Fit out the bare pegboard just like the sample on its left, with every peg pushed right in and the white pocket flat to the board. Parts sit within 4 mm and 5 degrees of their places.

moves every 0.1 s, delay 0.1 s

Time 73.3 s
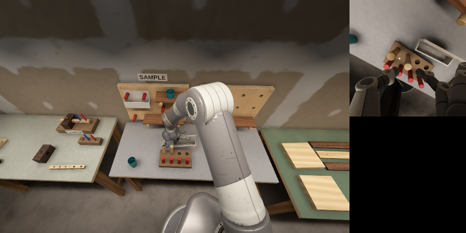C551 R492712366500600500588500547041t500467676i530623658m500531678r470625656e520564314 E528550

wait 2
R500506500t500505500i500502498m500495500
R500512500
R501520500t500505500m500495500
R501524500t500505500i500502498m500495500
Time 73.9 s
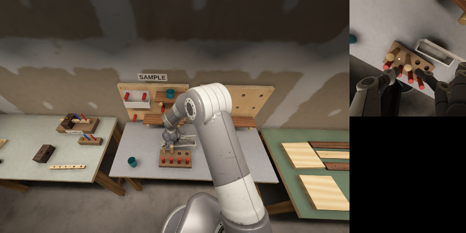C551 R492716366500600500588500547034t500470676i530623659m500527678r470625656e519568316 E528550

R501521500t500505500m500495500
R501515500t500505500m500495500
R501507500t500505500m500495500
R500501500t500504500m500495500
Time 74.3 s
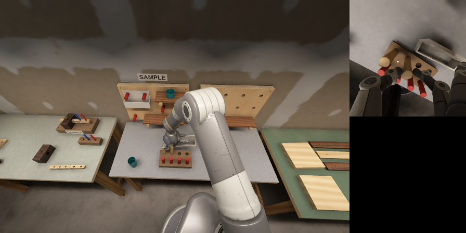C551 R492725366500600500588500547022t500476676i530622660m500522678r470625656e517573319 E528550

Rt500505498i500502498m500491496r500498502
Rt500516494i500499501m500474488r500493506
Rt500527487i500496503m500460477r500493506
Rt500529486i500493506m500457475r500492506
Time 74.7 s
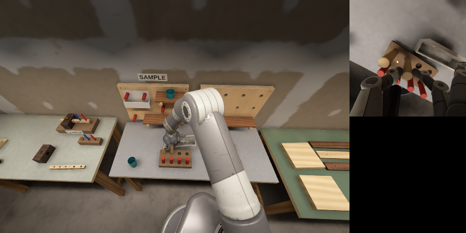C551 R492724366500600500588500547018t500478675i530619662m500519677r470620661e517572318 E528550

Rt500529486i500492506m500457475r500492506
Ri500492506r500492506
R500499500i500492505r500492505
R500494500i500494504r500492505
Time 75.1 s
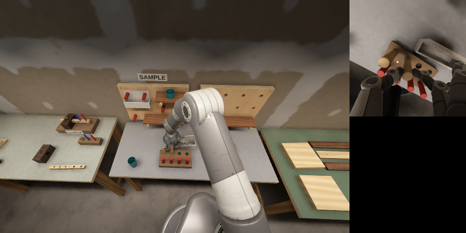C551 R492724366500600500588500547018t500478675i530610669m500519677r470610668e517572318 E528550

R500487500i500495503r500492505
R501476499i500495503r500492505
R502468499r500492504
R509464501503501501500
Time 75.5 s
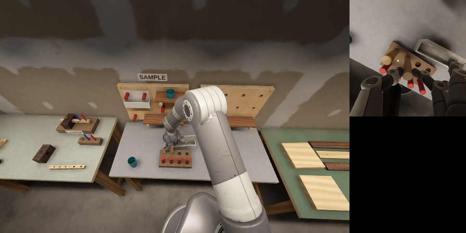C551 R492717366499600500588500547018t500478675i530604672m500519677r470602673e519565314 E528550

R518466502506501501500i500497501r500496501
R530472504510502502500r500496501
R540477506514504503500i500497501
R547481506516505504500i500496502r500499501
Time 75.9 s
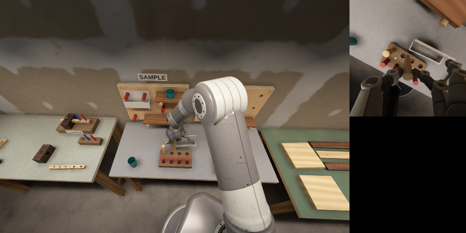C551 R505702368497599516590496543018t500478675i530600674m500519677r470594676e527552305 E528550

R549482506517505504500i500495502
R550483507517505503500
R550483507518505503500
R549484507518505504500
